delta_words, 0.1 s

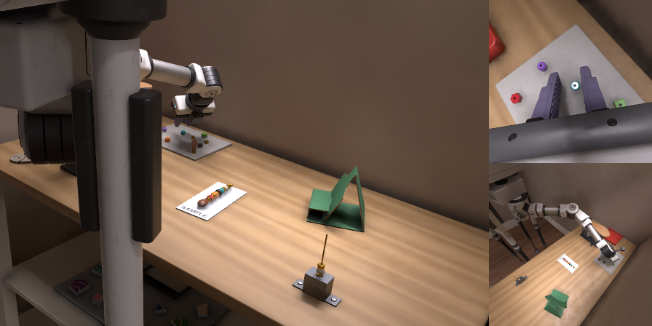R -135 523 1427, -33 73 60, 88 1 47, 26. Base. Camera 572, 4 41 91, 100 -9 0

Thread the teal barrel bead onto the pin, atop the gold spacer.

R down 3 B500500500
